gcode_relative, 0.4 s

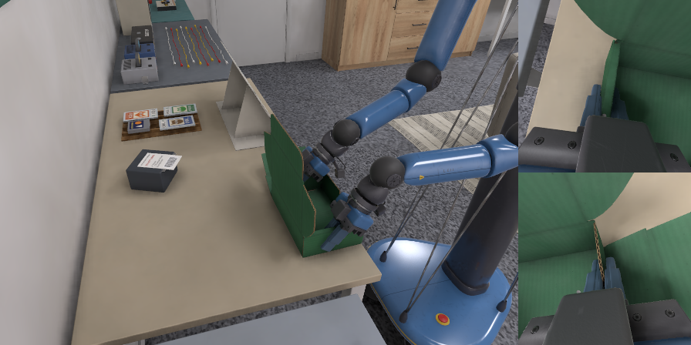R 621 -73 834, 74 3 -67, 4 -100 0, 7. L 602 162 832, 59 2 -81, 4 -100 0, 13. Base. Camera 902 725 1492, -19 -79 -58, -97 25 -1

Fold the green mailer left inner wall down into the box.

T1 G91 G1 X2.2 Y4.5 Z7.9 A0.3 B0.6 C1.0 S21.8
T2 G91 G1 X0.3 Y0.5 Z-11.9 A0.2 B-0.2 C0.3 S9.8
